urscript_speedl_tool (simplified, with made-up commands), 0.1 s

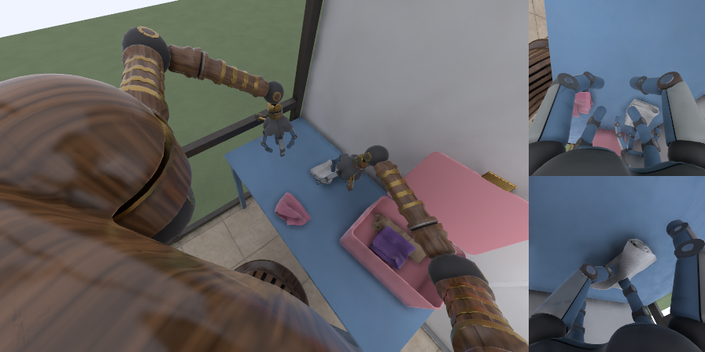R 371 834 535, -19 93 32, -48 -38 79, 7, tips 0 -11 179, 116 0 177, -1 16 179, -116 0 177. L 75 728 619, 14 98 -15, -17 17 97, 70, tips 0 45 179, 44 0 179, 0 -44 179, -44 0 179. Base. Head 35 58. Camera 1687, 0 85 53, 100 0 0

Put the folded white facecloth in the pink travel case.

right: speedl(in_tool([0.005, 0.048, -0.049, 0.00, 0.00, 0.00]), a=5)
right: rq_move(255)
right: set_thumb([0.000, 0.000, 0.000])
right: set_index([0.000, 0.000, 0.000])
right: set_middle([0.000, 0.000, 0.000])
right: set_ring([0.000, 0.000, 0.000])
left: speedl(in_tool([0.000, 0.000, 0.000, 0.00, 0.00, 0.00]), a=5)
left: rq_move(163)
left: set_thumb([0.000, 0.000, 0.000])
left: set_index([0.000, 0.000, 0.000])
left: set_middle([0.000, 0.000, 0.000])
left: set_ring([0.000, 0.000, 0.000])
set_base([0.000, 0.000, 0.00])
set_head([0.00, 0.00])
